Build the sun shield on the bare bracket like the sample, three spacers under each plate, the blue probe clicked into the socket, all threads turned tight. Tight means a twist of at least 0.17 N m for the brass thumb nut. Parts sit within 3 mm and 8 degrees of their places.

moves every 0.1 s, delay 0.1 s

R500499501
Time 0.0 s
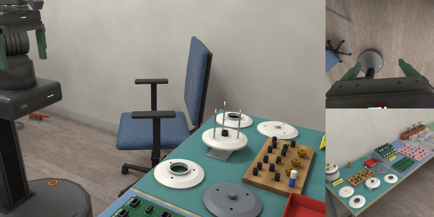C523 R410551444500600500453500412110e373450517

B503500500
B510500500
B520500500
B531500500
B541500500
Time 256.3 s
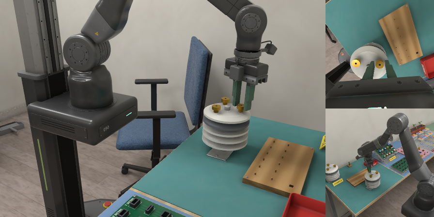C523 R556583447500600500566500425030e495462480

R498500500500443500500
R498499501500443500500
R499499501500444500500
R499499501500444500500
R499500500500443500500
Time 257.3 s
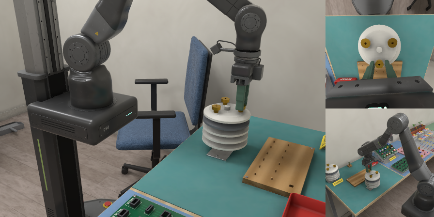C523 R555583447500600500544500590030e495462481

hold
R499499501500501500485
hold
R499499500500502500500
R499499500500508500500
R500499501500527500500
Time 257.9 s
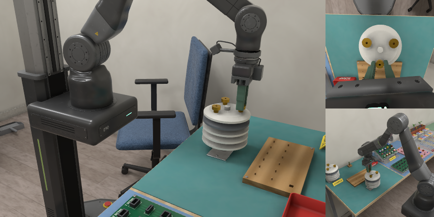C523 R555583447500600500543500590024e495462480

R500499501500546499500
R500499501500555499500
R500499501500557500500
R500499501500557500500
R500499501500557499500
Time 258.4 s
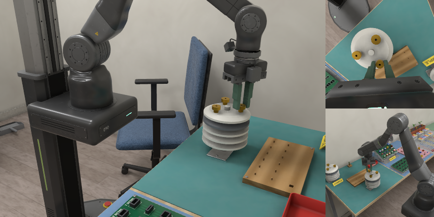C523 R555583447500600500594500533024e495462481

R500499500500557499500
R500499500500558500500
R500499500500557500500
R500499500500557499500
R499499500500557499500
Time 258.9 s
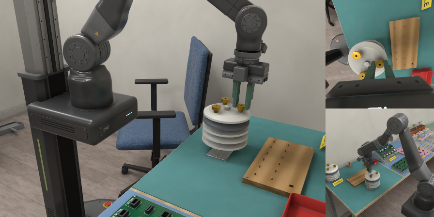C523 R555583447500600500575500434024e495463480

R499499500500557499500
R499499500500556500500
R499499500500556500500
R499499500499557500500
R499499500499557500500
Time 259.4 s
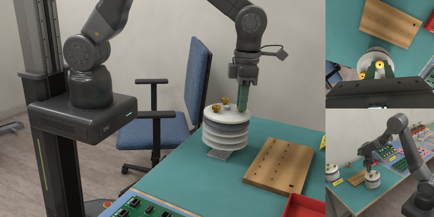C523 R555583447500600500480500402024e495463480

R499499501499557500500
R498499501500557500500
R498499501500557500500
R498499501500556500500
R498499501500556500500
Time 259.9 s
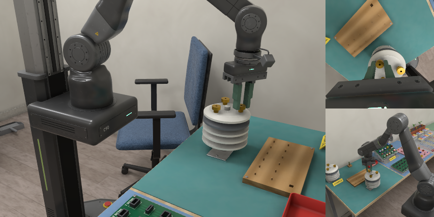C523 R555583447500600500405500470024e495462480

R499499501500557500500
R499500501500557500500
R499500502500557500500
R499500502500557500500
R499500502500557500500
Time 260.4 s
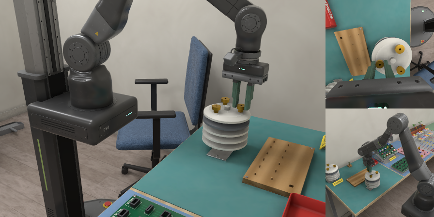C523 R555583447500600500426500568024e495462480

R499500502500556500500
R499500502499552500500
R499500501499533500500
R499500501500513500500
hold
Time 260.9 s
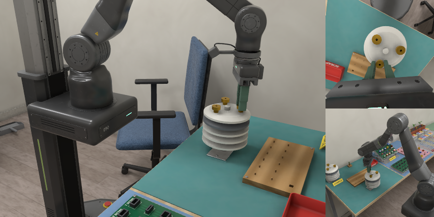C523 R555583447500600500508500600024e495462481

hold
R499499502500499500510
R499499502500498500506
R499499502500497500500
R499499501500492500500
R499500500500473500500
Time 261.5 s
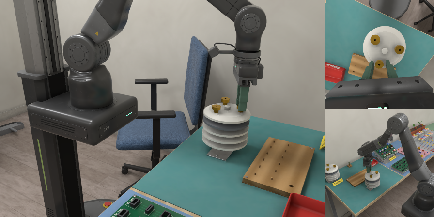C523 R555583447500600500509500600034e495462481

R499500499500454500500
R499499500500445500500
R499499500500444500500
R499499500500443500500
R499500500500443500500
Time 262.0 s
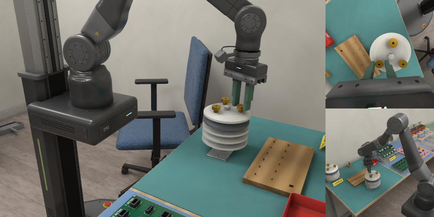C523 R555583447500600500436500577030e495462481

R499499500500443500500
R499499500500443500500
R499499499500444500500
R499500499500444500500
R499500500500443500500
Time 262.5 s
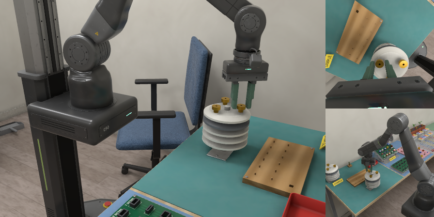C523 R555583447500600500402500482030e495462481

R499499500500443500500
R499499500500443500500
R500499500500443500500
R500499501500443501500
R499499501500444500500
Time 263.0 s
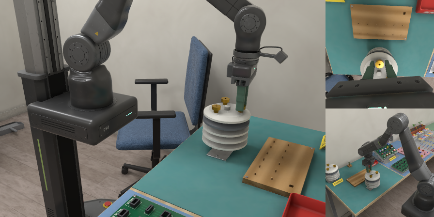C523 R555583447500600500468500405030e495462480

R499500500500444500500
R499499500499443500500
R500499500500443500500
R499499501500443500500
R499500500500443500500
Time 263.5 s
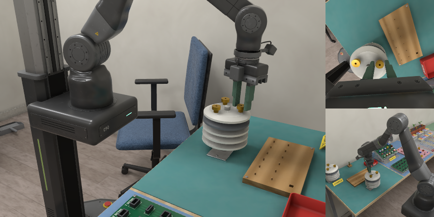C523 R556583447500600500566500425030e495463480

R499499501500443500500
R499499500500444500500
R499499501500444500500
R499500501500443500500
R499500500500443500500
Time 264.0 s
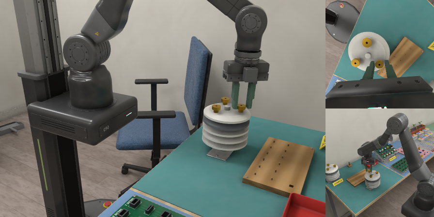C523 R556583447500600500598500521030e495463481

R498499500500443500500
R498499500500447500500
R499499500500467500500
R499499500500488500500
hold
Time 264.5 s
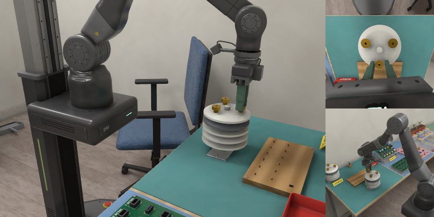C523 R555583447500600500543501590030e495463481

hold
R499500500500501499485
hold
R500500501500503500500
R500499501500508500500
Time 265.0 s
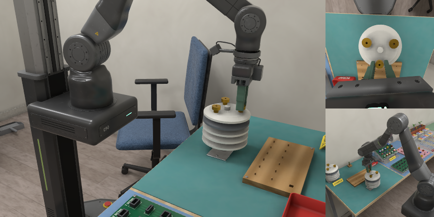C523 R555583447500600500542500591023e495462481

R500499501500526500500
R500499501500546500500
R500499501500555499490
R500500501500557499500
R500500501500557500500
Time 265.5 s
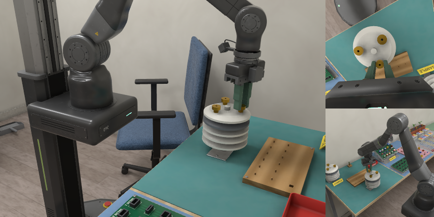C523 R555583447500600500585500553022e495463481

R500500501500557500500
R500500500500557499500
R500500500500558499500
R500500500500557499500
R500500500500557499500
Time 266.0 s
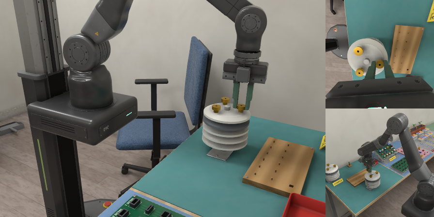C523 R555583447500600500588500452022e496463480

R499500500500557499500
R499500500500557499500
R499500500500557499500
R499500500500557500500
R499500500500556500500
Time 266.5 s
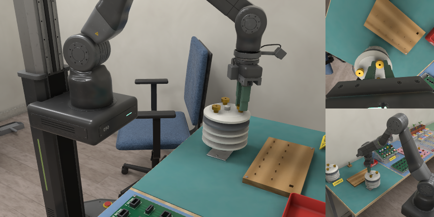C523 R555583447500600500501500400022e495463480

R499500501500556500500
R499500501500557500500
R498500501500557500500
R498500501500557500500
R498500501500557500500
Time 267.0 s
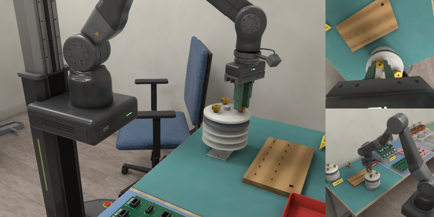C523 R555584447500600500414500450022e495463480

R499500501500557500500
R499500501500557500500
R499500502500556500500
R499500502500556500500
R499500502500557500500
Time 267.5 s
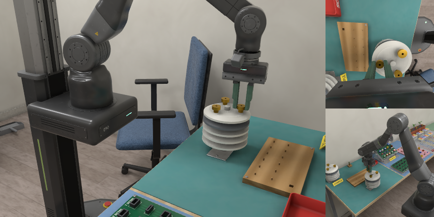C523 R555584447500600500413500550022e495463480

R499500502500557500500
R499500502500557500500
R500500502500553500500
R500500502500533500500
R500500502500512500500
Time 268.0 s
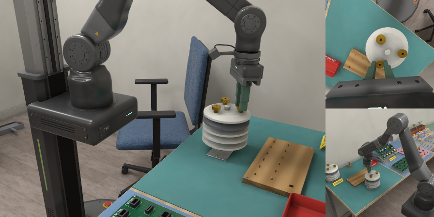C523 R555584447500600500499500600022e495463480

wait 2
R500500502500499500510
R500500502500499500508
R500500502500497500500
R500500502500492500500
R500500502500473500500
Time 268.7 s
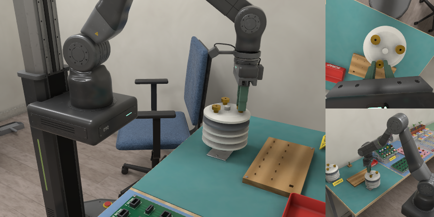C523 R555584447500600499509501600022e495463481

R499499500500454500500
R498499499500445500500
R498499499500443500500
R499499500500443500500
R499499500500443500500
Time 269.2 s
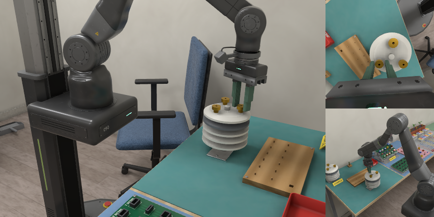C523 R555584447500600499435500576030e495463481

R499499500500443500500
R499499500500443500500
R499499500500444500500
R499500500500444500500
R499500500500443500500
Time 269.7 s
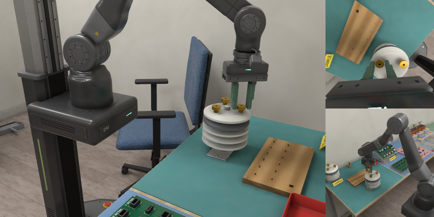C523 R555584447500600500402500481030e495462481

R499499500500443500500
R499499500500443500500
R499499500500443500500
R500500500499443500500
R500500500499444500500
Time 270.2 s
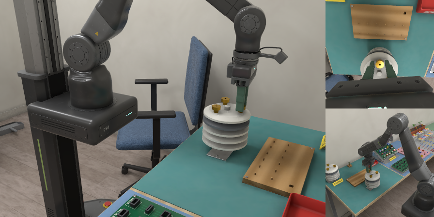C523 R555584447500600500468500405030e495463480

R499499500500444500500
R499499500500443500500
R499499500500443500500
R499499501499443500500
R500499501499443500500
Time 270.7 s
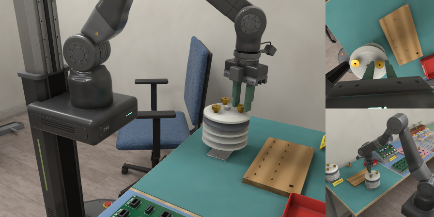C523 R555584447500600500567500425030e495463480

R499499501500443500500
R499500500500444500500
R499500500500444500500
R499499501500443500500
R499499501500443500500
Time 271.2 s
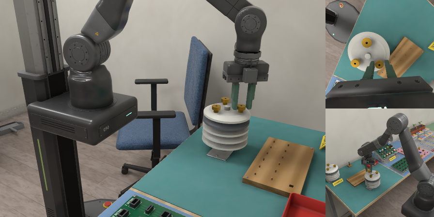C523 R556584447500600500598500521030e496463480

R499499500500443500500
R499500500500447500500
R499499500500467500500
hold
R499499500500498499500
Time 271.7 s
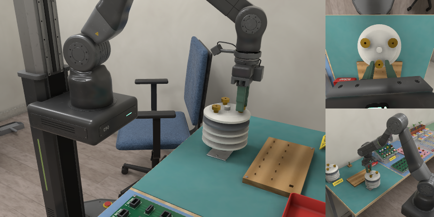C523 R556584447500600500543500590030e496463481

hold
hold
R499499500500501500485
hold
R498499500500503500500
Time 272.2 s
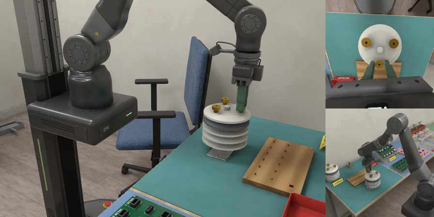C523 R556584447500600500542500591030e495463480

R499499501500508500500
R499500501500527500500
R500500501500546500500
R500500501500555500500
R500500501500557500500
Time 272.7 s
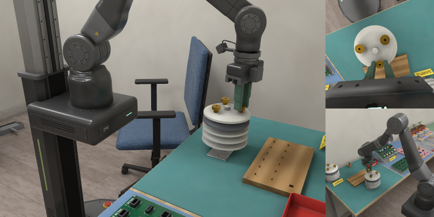C523 R555584447500600500579500561024e495463480

R500500501500557500500
R500500501500557500500
R500500501500558499500
R500500501500558499500
R500500500500557499500
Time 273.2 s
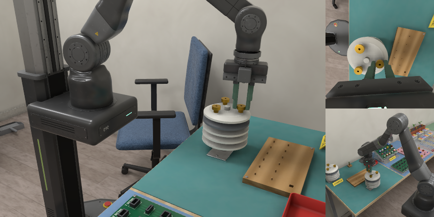C523 R555584447500600500592500461024e496463480

R500500500500557499500
R499500500500558499500
R499500500500557499500
R499500500500557500500
R499500500500557500500
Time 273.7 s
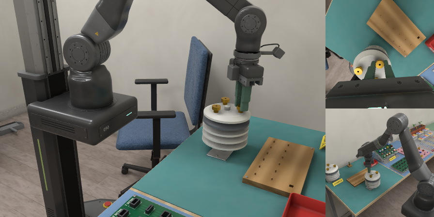C523 R555584447500600500512500401024e495463480

R499500501500557500500
R499500501500557500500
R499500501500557500500
R498500501500556500500
R498500501500556500500
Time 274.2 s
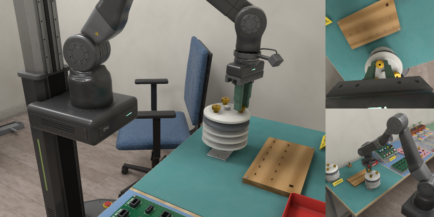C523 R555584447500600500419500441024e496463480

R498500501500557500500
R498500501500557500500
R498500501500557500500
R499500501500557500500
R499500501500557500500
